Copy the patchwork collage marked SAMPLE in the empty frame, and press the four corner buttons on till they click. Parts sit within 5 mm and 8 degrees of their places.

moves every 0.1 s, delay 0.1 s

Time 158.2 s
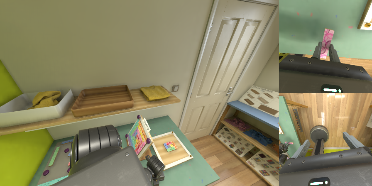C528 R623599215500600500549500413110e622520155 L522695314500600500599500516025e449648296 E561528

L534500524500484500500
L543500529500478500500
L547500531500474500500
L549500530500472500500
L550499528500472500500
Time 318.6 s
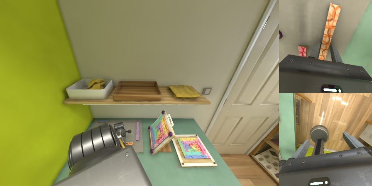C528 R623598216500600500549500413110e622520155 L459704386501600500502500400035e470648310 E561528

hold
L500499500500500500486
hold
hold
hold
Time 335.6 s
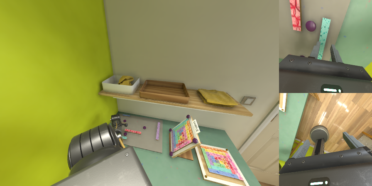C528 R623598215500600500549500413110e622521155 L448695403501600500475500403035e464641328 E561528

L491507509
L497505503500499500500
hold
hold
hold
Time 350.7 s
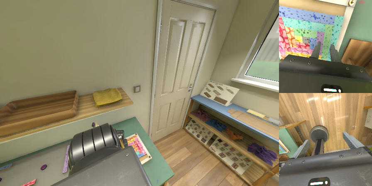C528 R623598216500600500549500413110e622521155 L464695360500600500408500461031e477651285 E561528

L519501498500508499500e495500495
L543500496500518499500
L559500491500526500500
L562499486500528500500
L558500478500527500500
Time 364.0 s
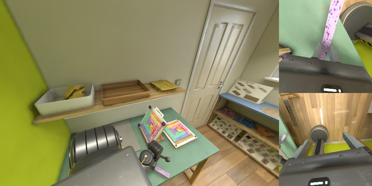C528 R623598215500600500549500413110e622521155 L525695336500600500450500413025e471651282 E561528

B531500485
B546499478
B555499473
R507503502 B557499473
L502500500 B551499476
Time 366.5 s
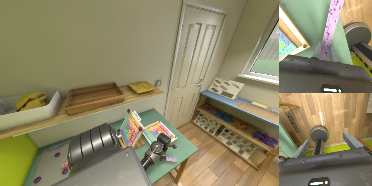C528 R623598216500600500549500413110e622521155 L544695353502600501486502401025e485650298 E561528

L539499544499472501500
L533498547499472501500
L524499551499473500500
L516499552500475500500
L508501546500481500500
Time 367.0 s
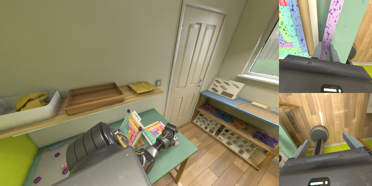C528 R623598216500600500549500413110e622521155 L561695376500600499533499406025e505639319 E561528

L504502537501487500500
L502505525
L502506515501498499500
L500505507
hold
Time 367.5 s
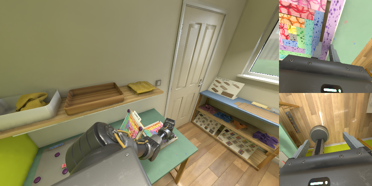C528 R623598216500600500549500413110e622521155 L563697390500600500547500412025e514629331 E561528

hold
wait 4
L497499501
L495500502500499500500
L495501502
L498503501
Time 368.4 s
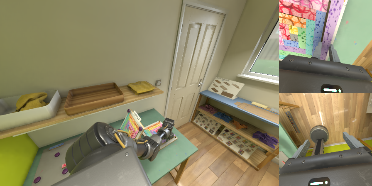C528 R623598216500600500549500413110e622521155 L562697391500600500548500412025e514629331 E561528

L500506500
L500509500
L500508500
L500505500
L500503501
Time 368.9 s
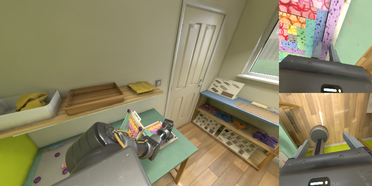C528 R623598216500600500549500413110e622521155 L561701391500600500548500412025e514629332 E561528

L499502501
hold
L499501500
hold
hold
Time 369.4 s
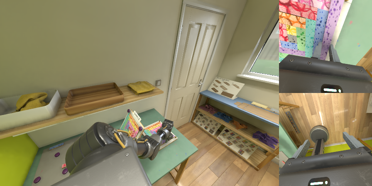C528 R623598216500600500549500413110e622521155 L561702392500600500548500412025e514628332 E561528

hold
L500499500500500500510
L500499500500500500506
hold
hold
hold
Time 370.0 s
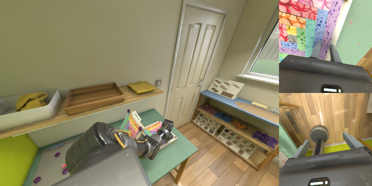C528 R623598216500600500549500413110e622521155 L561701392500600500548500412031e514628332 E561528

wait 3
L498493498
L497486493
L491483480500503500500
L485485465500506500513
L479491453500509500500
L478496447500512500500
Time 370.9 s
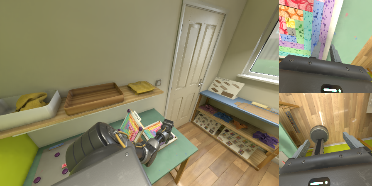C528 R623598216500600500549500413110e622521155 L558696384500600500545500411033e508636325 E561528

L476500444501513499500
L477501444503513498500
L477501445504513498500
L477501445504513498500
L476501444502514498500
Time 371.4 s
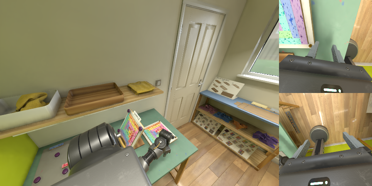C528 R623598216500600500549500413110e622521155 L548695361503600504527503404044e488648304 E561528

L476501443501514498500
L477501444500513499500e458502469
L478501447499512500500e460499476
L481501454499509501500e466498481
L484501462499507501500e473497484
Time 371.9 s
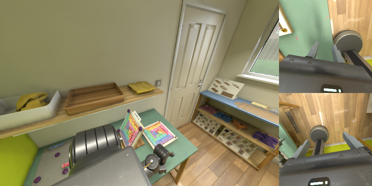C528 R623598216500600500549500413110e622521156 L535695331507600506503505400044e466651288 E561528

L489500473498503501500e482498491
L492500482498501502500e490498495
L496500490e496499497
Le499500498
hold
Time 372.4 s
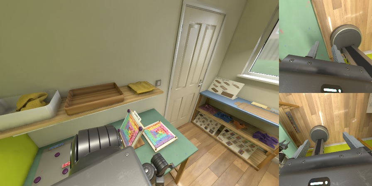C528 R623598216500600500549500413110e622521156 L530695318505600504497504400044e457650284 E561528

hold
hold
B500500503
B501500511
B501500523
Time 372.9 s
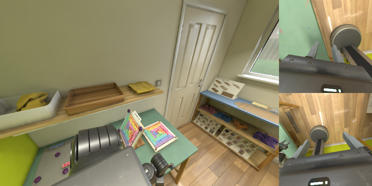C528 R623598216500600500549500413110e622521155 L530695318505600503497503400044e458650284 E561528

R500500502 L499501501 B502500536
B502500548
B503500559
L499500501 B503500568
R499500501 B504500574
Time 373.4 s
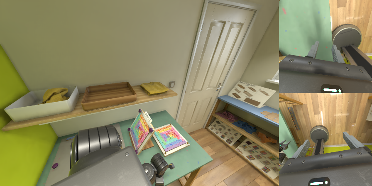C528 R623598216500600500549500413110e620521152 L529695318505600503497503400044e459650284 E561528

R500500501 B504500578
B505500583
B505500583
B505500583
B504500580
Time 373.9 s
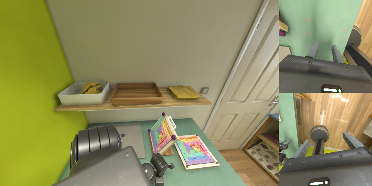C528 R623598216500600500549500413110e620521152 L529695318505600503497503400044e459650284 E561528

B504500574
B504500567
B504500558
B503500549
R500500499 B502500536
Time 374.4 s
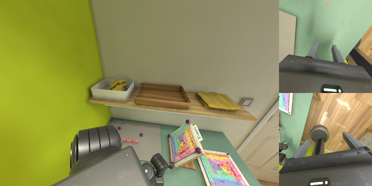C528 R623598216500600500549500413110e621521153 L529695318505600503497503400044e458650283 E561528

B502500523
R499499498 L500499499 B502500510
R500499497 L501499499
hold
hold
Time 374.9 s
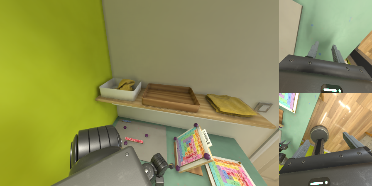C528 R623598216500600500549500413110e622521156 L530695318505600503497503400044e457650283 E561528

hold
R499500501
hold
hold
hold
L499500507501500499500
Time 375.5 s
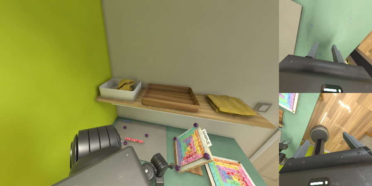C528 R623598216500600500549500413110e622521155 L530695318505600503497503400044e457650283 E561528

L498500517
L497500532502500499500
L496500544
L494500553501500501500
L493500557500500502500
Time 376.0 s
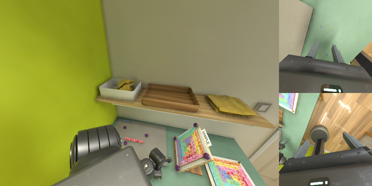C528 R623598216500600500549500413110e622521156 L529695329506600505497505400044e462651283 E561528

L493499558499500503500
L492499558497501504500
L492499558497501504500
L492499558497500503500
L493499559
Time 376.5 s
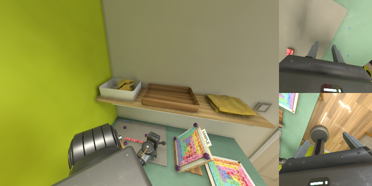C528 R623598216500600500549500413110e622521155 L525695357501600501496501400044e477651296 E561528

L493499559
L493499559
L493499559501501500500
L494499558
L494500555
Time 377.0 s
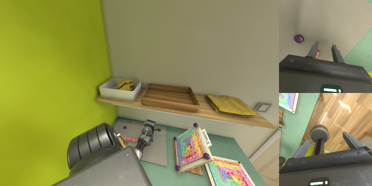C528 R623598216500600500549500413110e622521155 L522695383500600499496499400044e487645317 E561528

L495502547
L495504538
L497506525
L498507514
L500505506
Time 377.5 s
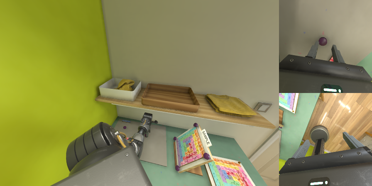C528 R623598216500600500549500413110e622521155 L519696408500600499496499400044e492635335 E561528

L500502501
hold
hold
hold
hold
hold
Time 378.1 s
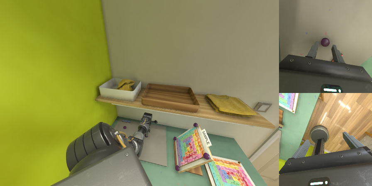C528 R623598216500600500549500413110e622521155 L519698409500600500496500400044e492635337 E561528

L498504500
L496509500
L496514500
L498515500
L500514500
L500510500
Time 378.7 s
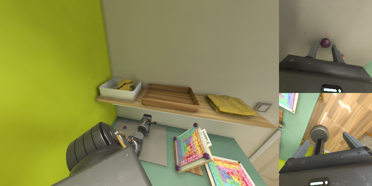C528 R623598216500600500549500413110e622521155 L518702409500600500496500400044e492634337 E561528

L500506500
hold
hold
hold
L500500500500500500481
hold
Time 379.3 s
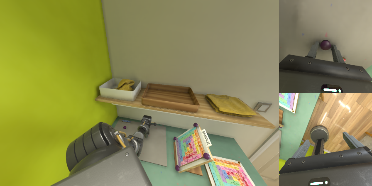C528 R623598216500600500549500413110e622521155 L518705409500600500496500400044e492634338 E561528

hold
hold
hold
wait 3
L500493499
L501486497
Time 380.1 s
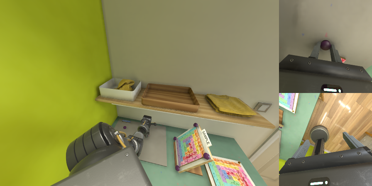C528 R623598216500600500549500413110e622521155 L518705409500600500496500400033e492634338 E561528

L502478488500501500500
L504475476500502500500
L507479460500505500500
L509489449499507500500
L510497443499508500500
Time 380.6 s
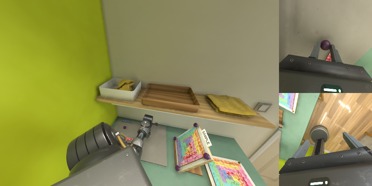C528 R623598216500600500549500413110e622521155 L520695398500600501491501400033e490640328 E561528

L511500441499508500500
L511501441499508501500
L511501440499509501500
L511501441499509500500e483510461
L511501441499508499500e482508462
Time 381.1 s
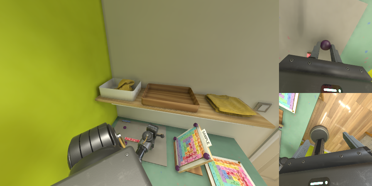C528 R623598216500600500549500413110e622521155 L525695369499600501477500403033e484648306 E561528

L511501441500508500500e482506464
L510501441500508500500e482504467
L510501442499509500500
L511500441499509500500
L512500442500508498500
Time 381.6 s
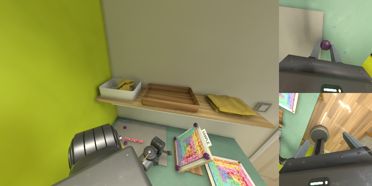C528 R623598216500600500549500413110e622521156 L530695341500600501463500407033e474651290 E561528

L512500442501508496500
L512501444502508495500
L511500447502508495500
L509500454500506496500
L508500462
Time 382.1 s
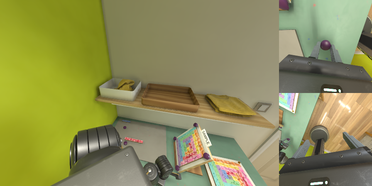C528 R623598216500600500549500413110e622521156 L536695313506600503451506413033e462651282 E561528

L505501474498501500500
L503501483
L502501491499500501500
hold
hold
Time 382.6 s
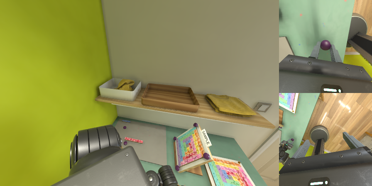C528 R623598216500600500549500413110e622521156 L538695302506600502450504414033e460650281 E561528

hold
B502500497
B509500488
B518500474
R503501500 B528499459
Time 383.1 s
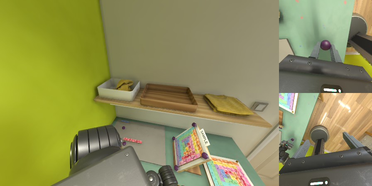C528 R623598216500600500549500413110e623521157 L538695303506600501450504414033e460650281 E561528

R504502500 B536498446
R504502499 L503500500 B543498437
B548497431
B552497424
R500500499 L501500499 B553496422
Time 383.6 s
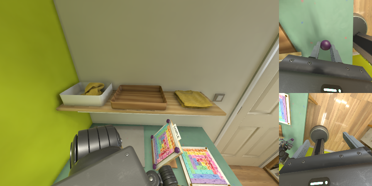C528 R623598215500600500549500413110e621521157 L538695302506600501450504413033e456650279 E561528

B552496423
B550497427
B545497436
B539498443
L498499500 B530498454
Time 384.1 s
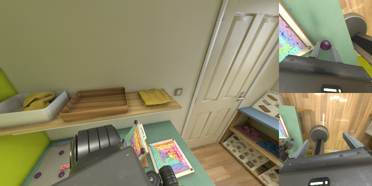C528 R622598215500600500549500413110e621521157 L537695302506600501450504413033e456650279 E561528

B521499469
R497498500 L497499500 B511499483
R497498501
hold
hold
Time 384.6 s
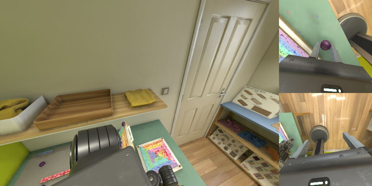C528 R623598215500600500549500413110e621521155 L537695303506600501450504413033e459650281 E561528

L499500500
R502501500
hold
hold
hold
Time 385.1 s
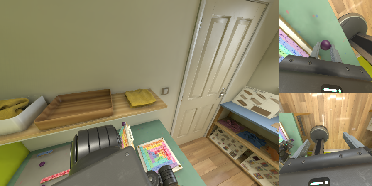C528 R623598216500600500549500413110e621521156 L537695303506600501450504413033e460650281 E561528

hold
hold
L506499505 B500500500
L513499511500500499500
L523499521501499498500
